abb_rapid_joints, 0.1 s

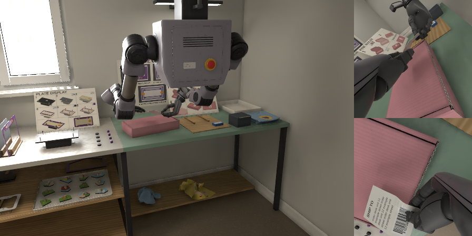R joints 32 -11 68 31 -92 103, 591 -7 141, 7 98 -21, -1 -21 -98, 0, tips 15 44 123, 21 53 125, 5 52 125, -11 48 122, -28 49 109. L joints 26 8 79 51 -81 -67, 588 204 117, 16 -15 -98, -38 90 -20, 29, tips 55 -104 75, 30 -143 97, 5 -153 102, -20 -145 97, -44 -122 85. Torso joints 589. Base. Camera -1078 384 610, 92 -27 -29, -29 -96 -2
T_ROB_R: MoveAbsJ [31.9,-11.1,67.7,30.9,-92.0,102.7], vmax, fine, tool0;
T_ROB_R: g_MoveTo 0.0;
T_ROB_R: Set_thumb [14.9,44.4,122.7];
T_ROB_R: Set_index [20.9,52.9,124.9];
T_ROB_R: Set_middle [5.0,52.5,125.4];
T_ROB_R: Set_ring [-10.8,47.5,121.7];
T_ROB_R: Set_little [-28.4,48.8,109.5];
T_ROB_L: MoveAbsJ [25.7,8.5,79.0,51.1,-81.0,-67.5], vmax, fine, tool0;
T_ROB_L: g_MoveTo 29.4;
T_ROB_L: Set_thumb [55.3,-103.9,74.6];
T_ROB_L: Set_index [30.3,-143.2,97.1];
T_ROB_L: Set_middle [5.0,-153.4,101.8];
T_ROB_L: Set_ring [-20.1,-145.0,97.1];
T_ROB_L: Set_little [-44.2,-121.7,85.4];
Set_torso [588.8];
Set_base [0.0,0.0,0.0];

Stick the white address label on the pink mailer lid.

T_ROB_R: MoveAbsJ [31.9,-11.1,67.6,30.9,-92.0,102.7], vmax, fine, tool0;
T_ROB_R: Set_thumb [22.1,79.0,101.1];
T_ROB_R: Set_index [18.9,29.0,111.9];
T_ROB_R: Set_middle [5.0,34.3,114.1];
T_ROB_R: Set_ring [-10.9,47.5,121.7];
T_ROB_R: Set_little [-28.8,49.3,109.4];
T_ROB_L: g_MoveTo 29.6;
T_ROB_L: Set_thumb [55.1,-104.0,74.6];
T_ROB_L: Set_index [30.0,-142.8,97.8];
T_ROB_L: Set_middle [5.0,-153.0,102.1];
T_ROB_L: Set_ring [-20.2,-145.2,96.6];
T_ROB_L: Set_little [-44.2,-121.6,85.3];
Set_base [20.3,34.2,-1.5];
